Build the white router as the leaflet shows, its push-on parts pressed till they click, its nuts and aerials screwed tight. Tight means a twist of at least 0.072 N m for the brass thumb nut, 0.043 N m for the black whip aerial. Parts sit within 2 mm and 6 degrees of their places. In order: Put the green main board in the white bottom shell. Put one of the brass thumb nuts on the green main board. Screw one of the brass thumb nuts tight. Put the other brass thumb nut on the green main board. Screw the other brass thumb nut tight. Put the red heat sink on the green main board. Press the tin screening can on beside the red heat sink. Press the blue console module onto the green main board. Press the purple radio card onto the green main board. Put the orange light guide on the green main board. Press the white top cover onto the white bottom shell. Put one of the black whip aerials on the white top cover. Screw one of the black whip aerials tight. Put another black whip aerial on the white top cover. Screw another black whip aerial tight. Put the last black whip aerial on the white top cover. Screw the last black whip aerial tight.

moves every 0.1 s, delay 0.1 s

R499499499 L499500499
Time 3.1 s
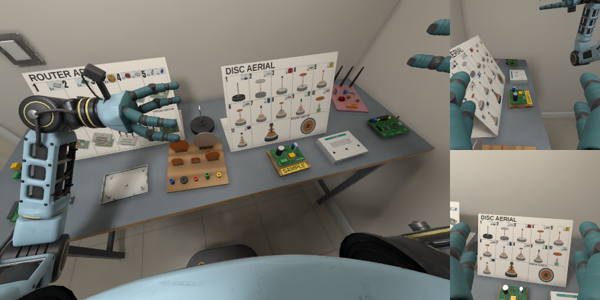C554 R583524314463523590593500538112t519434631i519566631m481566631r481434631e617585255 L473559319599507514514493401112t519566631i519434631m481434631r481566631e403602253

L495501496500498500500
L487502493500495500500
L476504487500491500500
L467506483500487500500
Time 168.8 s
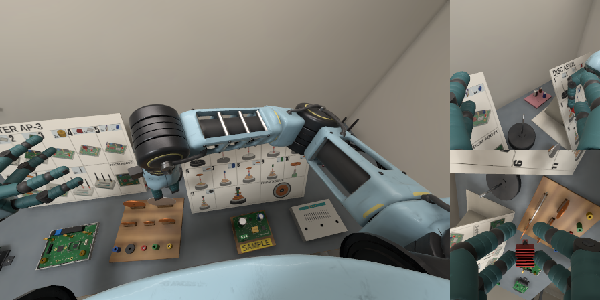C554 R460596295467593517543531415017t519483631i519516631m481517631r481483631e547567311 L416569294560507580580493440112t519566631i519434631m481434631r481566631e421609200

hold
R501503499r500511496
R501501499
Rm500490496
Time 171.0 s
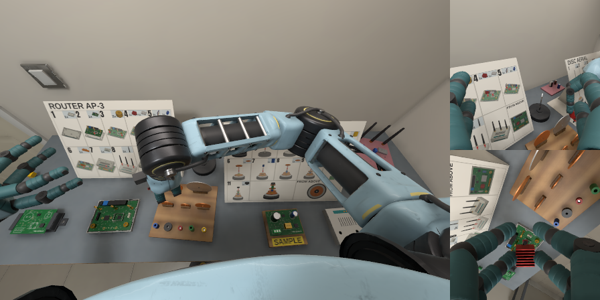C554 R461598295467593517543531415017t519483631i519516631m481517631r481484631e548568311 L416569293560507580580493440112t519566631i519434631m481434631r481566631e421609199

B482561556
B482562557
B482562557
B483559555
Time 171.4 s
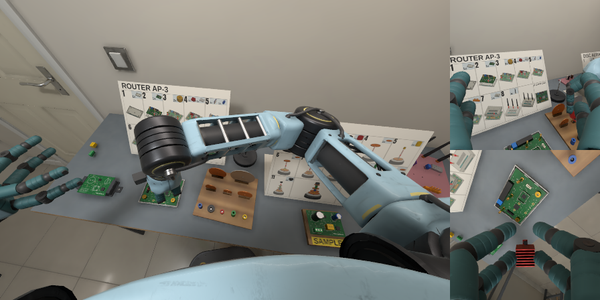C554 R461598295467593517543531415017t519483631i519516631m481517631r481484631e548568311 L416569293560507580580493440112t519566631i519434631m481434631r481566631e421609199

Rm500487496 B484556551
B486551547
B487545541
Rm500487495r500512496 B490537534
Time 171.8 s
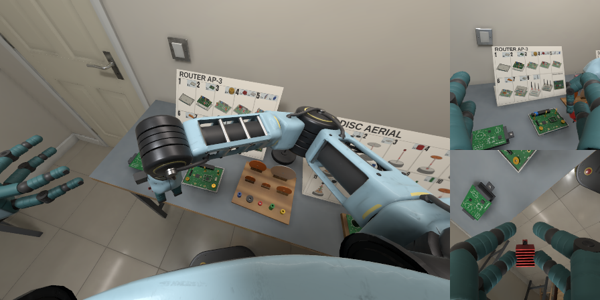C554 R461598295467593517543531415017t519483631i519516631m481517631r481484631e549568311 L417569294560507580580493440112t519566631i519434631m481434631r481566631e422609200

B492529526
B495520519
Rr500512496 B497510510
hold
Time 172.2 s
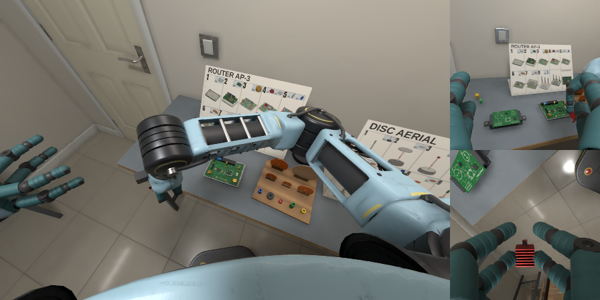C554 R462598296467593517543531415017t519483631i519516631m481516631r481483631e550568312 L417569294560507580580493440112t519566631i519434631m481434631r481566631e422609200

hold
hold
hold
hold
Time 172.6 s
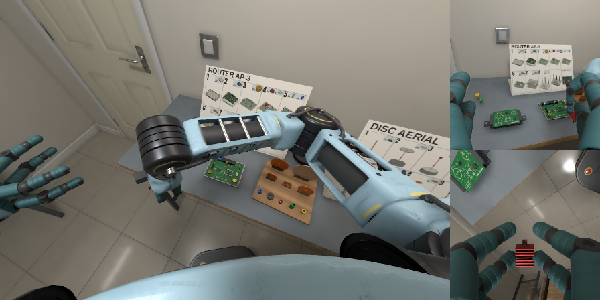C554 R460598295467593517543531415017t519483631i519516631m481516631r481483631e547568311 L416569293560507580580493440112t519566631i519434631m481434631r481566631e420609200

Rm500487495
hold
Rr500513496
hold
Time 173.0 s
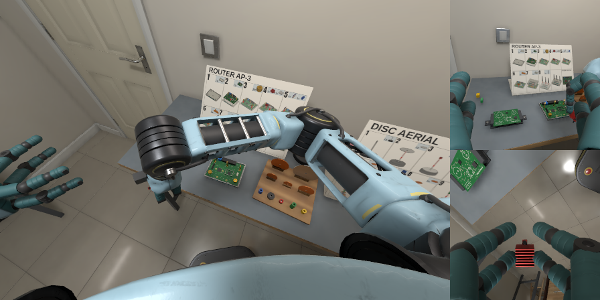C554 R461598295467593517543531415017t519483631i519516631m481516631r481483631e548568311 L416569294560507580580493440112t519566631i519434631m481434631r481566631e421609200

hold
R502501500r500513495
R510506507498503499500
R520513516496507497500
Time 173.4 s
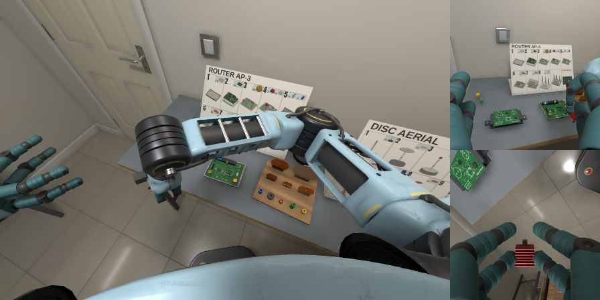C554 R461599296467593517543531415017t519483631i519516631m481516631r481483631e549569311 L416569294560507580580493440112t519566631i519434631m481434631r481566631e421609200

R533522528492515493500
R543530538488522489500
R550536545485529485500r500513495
R553539548484534482500
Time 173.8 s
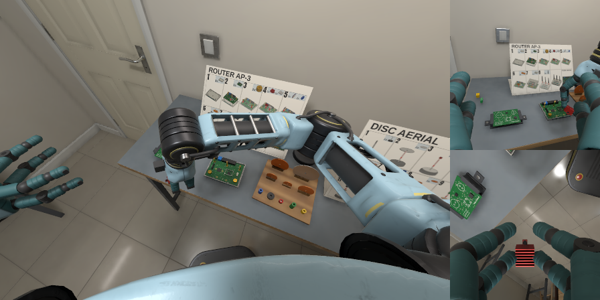C554 R472607306479597512528517406017t519483631i519516631m481516631r481483631e558572311 L416569294560507580580493440112t519566631i519434631m481434631r481566631e421609200

R554541549486538479500r500514495
R554543549487539478500
R552546546490537478500
R547550541493534479500r500514494
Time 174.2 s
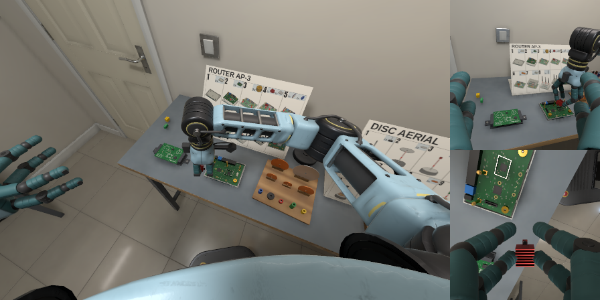C554 R489620321503600500490500400017t519483631i519516631m481516631r481483631e563574310 L416569293560507580580493440112t519566631i519434631m481434631r481566631e421609200

R536551531496527482500
R525550521498520486500
R514542511
R507532505501506496500
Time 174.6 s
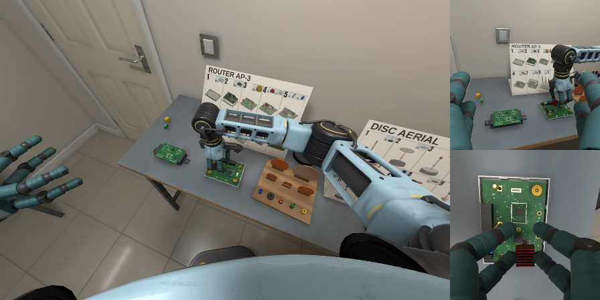C554 R499636329518598492466499406017t519483631i519516631m481517631r481484631e561578308 L416569293560507580580493440112t519566631i519434631m481434631r481566631e421609199

R503520501
hold
Rm500487494
hold
